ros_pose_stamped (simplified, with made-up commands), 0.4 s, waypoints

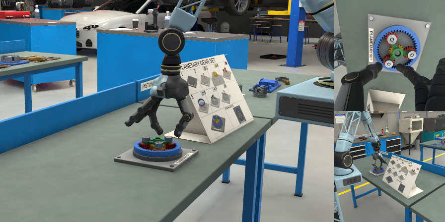R 495 294 947, 1 0 -100, 97 23 1, 36, tips 0 -31 176, 30 125 157, 0 29 178, -30 122 159. Camera -345 1546 1351, 55 -81 -22, -82 -57 3
pose: {position: {x: 0.4948, y: 0.2935, z: 0.9471}, orientation: {x: 0.619, y: 0.785, z: 0.002, w: 0.004}}
gripper: {position: 0.0362}
thumb: {thumb_x: 0.0000, thumb_y: -0.0308, thumb_z: 0.1757}
index: {index_x: 0.0303, index_y: 0.1246, index_z: 0.1571}
middle: {middle_x: 0.0000, middle_y: 0.0287, middle_z: 0.1784}
ring: {ring_x: -0.0303, ring_y: 0.1224, ring_z: 0.1591}

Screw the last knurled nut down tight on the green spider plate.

pose: {position: {x: 0.4947, y: 0.2949, z: 0.9285}, orientation: {x: 0.618, y: 0.786, z: 0.002, w: 0.003}}
gripper: {position: 0.0364}
thumb: {thumb_x: 0.0000, thumb_y: -0.0306, thumb_z: 0.1762}
index: {index_x: 0.0303, index_y: 0.1239, index_z: 0.1575}
middle: {middle_x: 0.0000, middle_y: 0.0288, middle_z: 0.1784}
ring: {ring_x: -0.0303, ring_y: 0.1254, ring_z: 0.1562}
